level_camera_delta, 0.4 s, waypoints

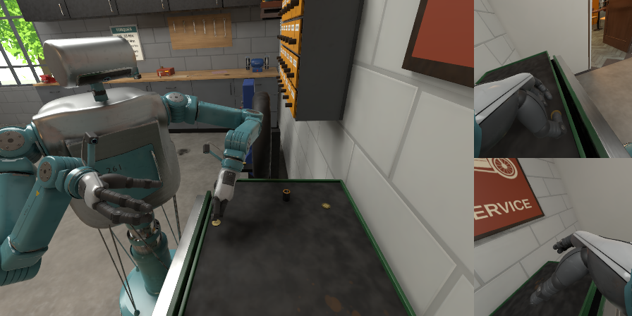R -177 263 340, 95 28 13, 19 -21 -96, 96, tips 15 -12 123, 21 106 124, 4 106 125. L -96 463 506, -40 92 -4, -8 1 100, 20, tips 16 -23 106, 17 -71 108, 6 -44 74. Camera 1460, -3 49 87, 100 5 0

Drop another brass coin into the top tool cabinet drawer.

R500500500 L505524504500499512501t500500500i500500500m500500500
